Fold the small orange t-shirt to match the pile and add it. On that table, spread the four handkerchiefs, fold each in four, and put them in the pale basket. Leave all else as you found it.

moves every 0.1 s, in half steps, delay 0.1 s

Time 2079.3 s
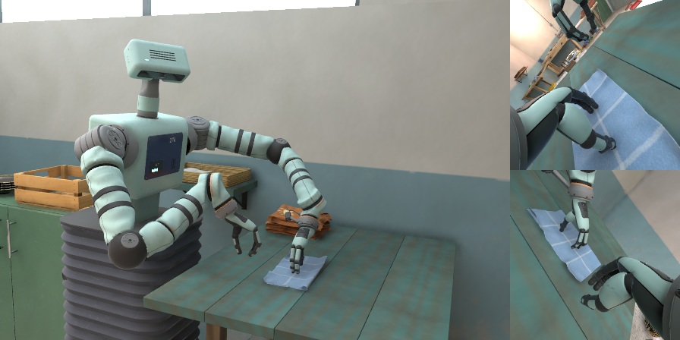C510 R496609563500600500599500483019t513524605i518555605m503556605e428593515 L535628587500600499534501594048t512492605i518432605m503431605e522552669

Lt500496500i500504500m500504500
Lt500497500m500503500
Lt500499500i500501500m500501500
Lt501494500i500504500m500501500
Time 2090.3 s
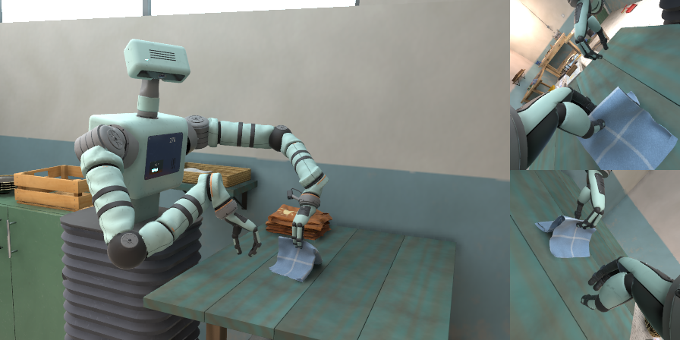C510 R496609563500600500599500483019t513524605i518555605m503556605e427593515 L536610590501600502537498593002t513466603i517453604m503450605e523539673

L505468521505502498500
L507470522505502498500
L506472524505502498500e499476508
L508472524507502498500
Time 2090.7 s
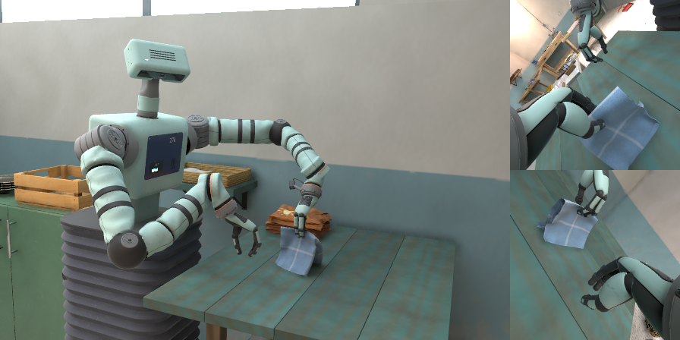C510 R496609563500600500599500483019t513524605i518555605m503556605e427593515 L538603595503600506538494592002t513466603i517453604m503450605e522533676

L508474524510502497500
L509476527508502497500
L508476529508502497500
L508476529508502497500
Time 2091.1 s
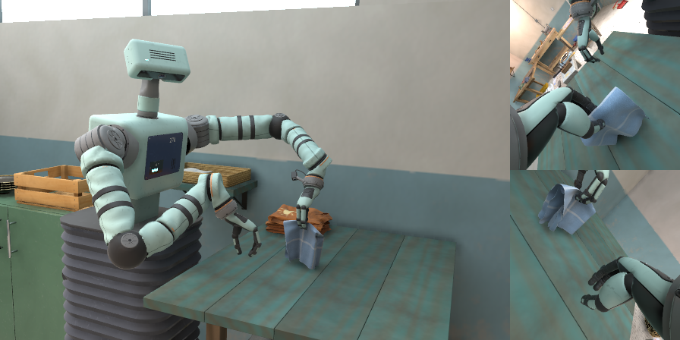C510 R496609563500600500599500483019t513524605i518555605m503556605e427593515 L541598601506599512540487591002t513466603i517453604m503450605e522529679

L506482524507502498500
L504488517505502498500
L502492507
hold
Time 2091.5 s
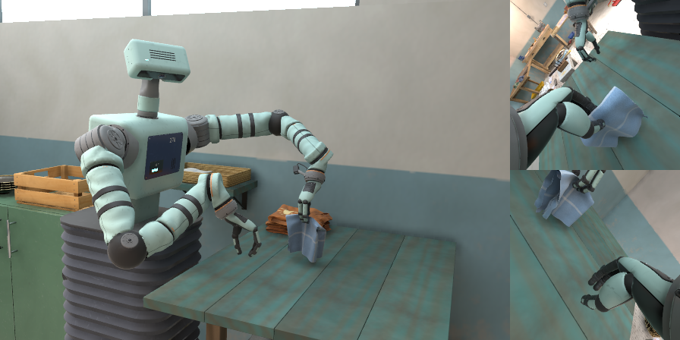C510 R496609563500600500599500483019t513524605i518555605m503556605e427593515 L542596605507599515541483590002t513466603i517453604m503450605e521527681

hold
hold
hold
hold
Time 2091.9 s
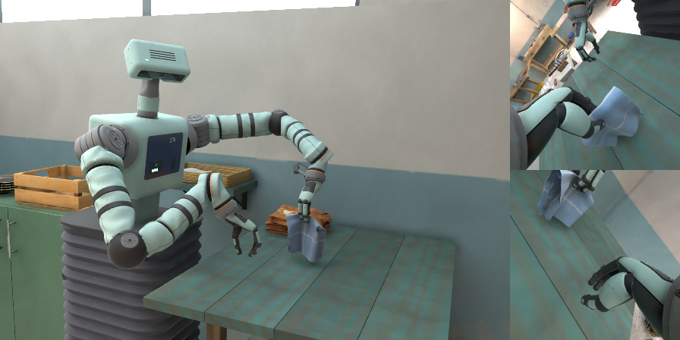C510 R496609563500600500599500483019t513524605i518555605m503556605e428593515 L542596605507599515541483590002t513466603i517453604m503450605e521527681

hold
hold
hold
L497496501
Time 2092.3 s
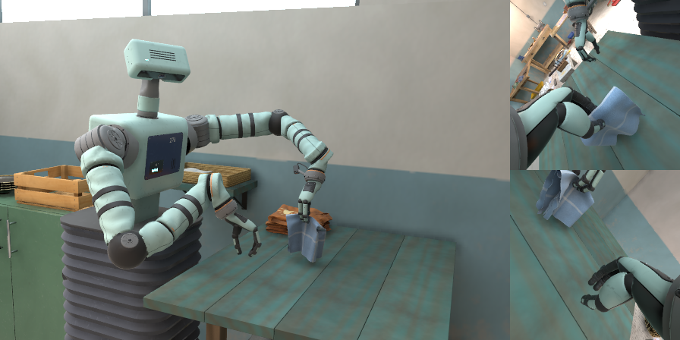C510 R496609563500600500599500483019t513524605i518555605m503556605e427593515 L542596605507599515541483590002t513466603i517453604m503450605e521527681

hold
hold
hold
hold
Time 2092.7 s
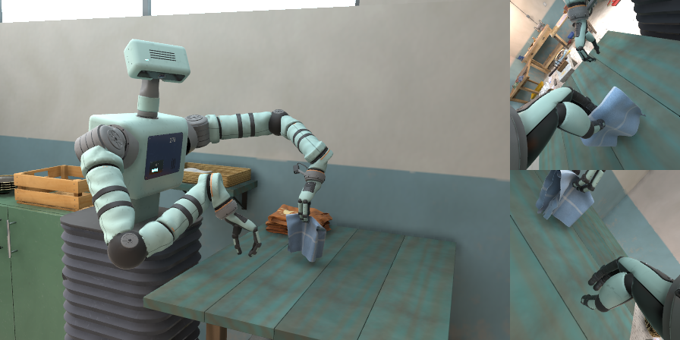C510 R496609563500600500599500483019t513524605i518555605m503556605e427593515 L542596605507599515541483590002t513466603i517453604m503450605e521527681

hold
L496502499503500499500
R496496499 L495508496507500498500
R497494497 L495514492510500495500
R497494497 L494518489511500494500
